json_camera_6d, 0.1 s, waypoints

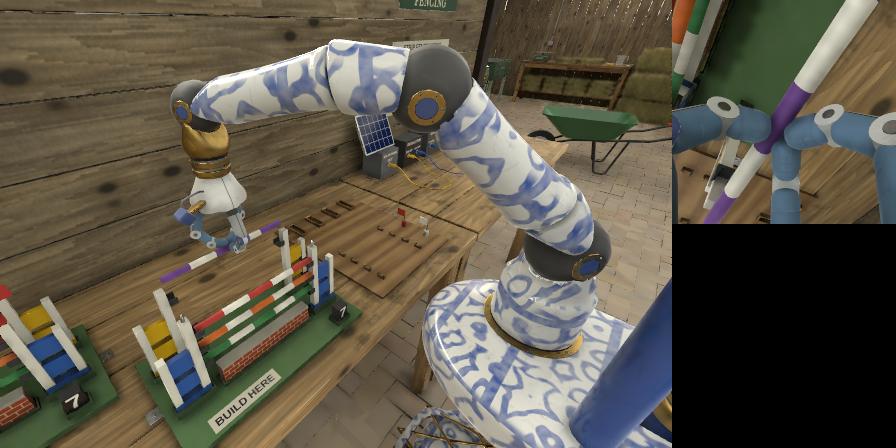R -200 42 603, 1 85 53, -73 -35 59, 7, tips 0 -17 133, 7 5 133, -6 5 133. Base. Camera 1407, 0 -85 -53
{"arm": {"position": [-0.200, 0.042, 0.603], "rotation": [-0.687, 0.388, -0.615, -0.727, -0.355, 0.588], "gripper": 0.007, "thumb": [0.000, -0.017, 0.133], "index": [0.007, 0.005, 0.133], "middle": [-0.006, 0.005, 0.133]}, "base": [0.000, 0.000, 0.000]}

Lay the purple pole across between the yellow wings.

{"arm": {"position": [-0.200, 0.041, 0.603], "rotation": [-0.688, 0.386, -0.615, -0.726, -0.356, 0.588], "gripper": 0.000, "thumb": [0.000, -0.014, 0.131], "index": [0.004, 0.002, 0.129], "middle": [-0.001, 0.001, 0.129]}, "base": [0.000, 0.000, 0.000]}
